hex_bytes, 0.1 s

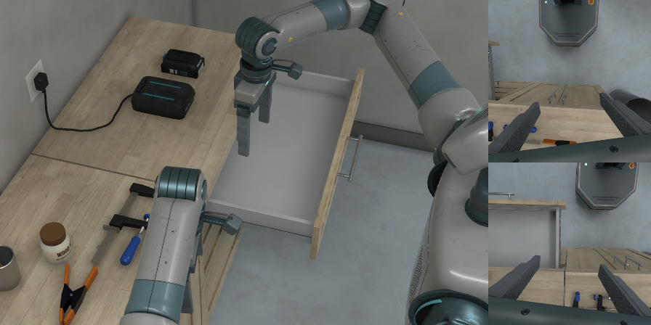R 40 1100 1209, 0 100 0, -39 0 -92, 111. L -81 1089 797, 2 100 7, -10 7 -99, 114. Camera 2224, 1 70 71, 100 -2 0

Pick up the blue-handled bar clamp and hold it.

70A8C188081B7F896035176C7B78138B085F6272E1
